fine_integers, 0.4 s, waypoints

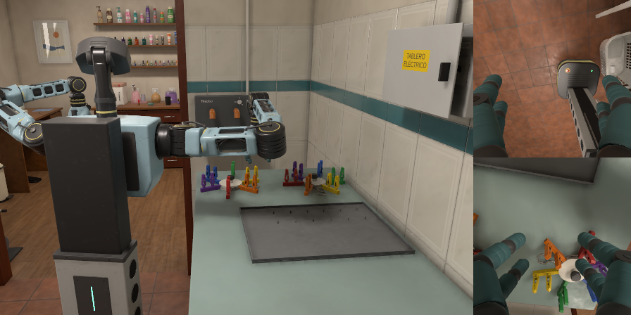R 331 -460 174, 1 0 -100, -34 94 0, 59, tips 19 -38 131, 19 37 130, -19 38 131, -19 -38 131. L 407 283 225, 0 0 -100, 0 -100 0, 112, tips 19 66 131, 19 -66 131, -19 -66 131, -19 66 131. Base. Camera -1050 -517 582, 95 10 -28, 10 -100 -1
33056,-45950,17359,-5460,30848,26,5910,1853,-3811,13075,1857,3720,13049,-1857,3758,13090,-1857,-3791,13110,40668,28317,22530,31398,7,-20,11170,1858,6611,13104,1857,-6609,13104,-1857,-6608,13104,-1857,6615,13101,0,0,0

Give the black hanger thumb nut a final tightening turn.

24893,-52925,19339,-5003,30979,22,5980,1853,-3854,13066,1857,3758,13051,-1857,3783,13088,-1857,-3851,13101,40664,28292,22537,31402,3,8,11170,1858,6611,13104,1857,-6609,13104,-1857,-6608,13104,-1857,6615,13101,-18,0,-1
